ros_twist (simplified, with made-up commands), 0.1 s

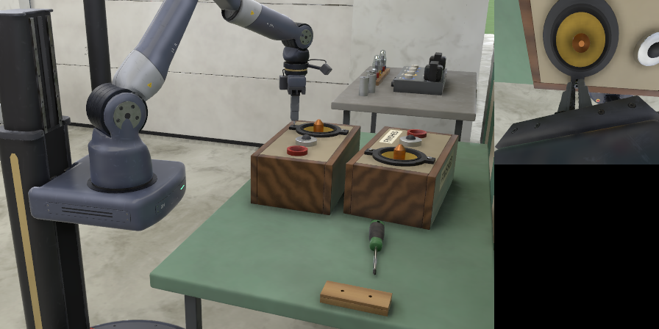R 399 406 168, 0 0 -100, 26 -96 0, 9. Base. Camera 673 -1136 575, -24 91 -33, 97 26 0

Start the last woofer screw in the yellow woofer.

twist: {linear: {x: 0.000, y: 0.000, z: 0.000}, angular: {x: 0.00, y: 0.00, z: 0.00}}
gripper: {position: 0.000}
cmd_vel: {linear: {x: 0.000, y: 0.000}, angular: {z: 0.00}}
